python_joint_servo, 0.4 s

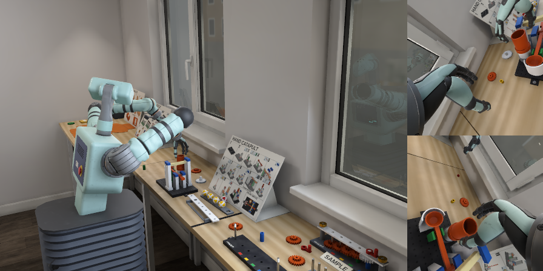R joints 128 24 -98 92 97 -61 92, 490 147 166, -4 0 -100, 87 50 -4, 59, tips 13 4 104, 18 75 106, 3 77 105. L joints 56 103 -34 111 123 -65 17, 501 352 217, 0 0 -100, -87 49 0, 57, tips 12 -5 105, 18 -74 105, 3 -74 105. Torso joints 171. Base. Camera -273 -1656 816, 43 86 -27, 89 -46 -3
right.servo_j([2.239, 0.411, -1.715, 1.605, 1.691, -1.059, 1.604])
right.gripper.move(0.059)
right.move_thumb(0.013, 0.004, 0.104)
right.move_index(0.018, 0.075, 0.106)
right.move_middle(0.003, 0.077, 0.105)
left.servo_j([0.986, 1.794, -0.599, 1.941, 2.148, -1.132, 0.304])
left.gripper.move(0.057)
left.move_thumb(0.012, -0.005, 0.105)
left.move_index(0.018, -0.074, 0.105)
left.move_middle(0.003, -0.074, 0.105)
torso.move(0.171)
base.move(0.000, 0.000, 0.000)

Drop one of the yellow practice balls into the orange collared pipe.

right.servo_j([2.296, 0.578, -1.783, 1.781, 1.662, -1.073, 1.735])
right.move_middle(0.003, 0.075, 0.105)
left.servo_j([0.992, 1.799, -0.595, 1.942, 2.155, -1.138, 0.306])
left.move_thumb(0.013, -0.004, 0.105)
torso.move(0.168)
